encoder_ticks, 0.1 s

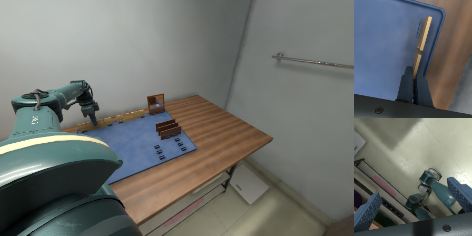R joints -19 130 36 113 -52 85 90, 370 -278 270, -1 -1 -100, -76 -65 1, 110. L joints 78 87 -91 34 -79 82 -77, 248 787 48, 0 0 -100, 40 92 0, 3. Torso joints 308. Base. Head 40 34. Camera 97 57 474, 63 53 -56, 64 -77 0
1831,3525,2454,3337,1460,3017,3076,110,2932,3034,1010,2435,1148,2982,1174,3,308,0,0,2048,2504,2435

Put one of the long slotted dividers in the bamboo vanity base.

1831,3525,2454,3337,1460,3017,3076,110,2936,3035,1012,2437,1143,2986,1175,0,308,0,0,2048,2504,2435
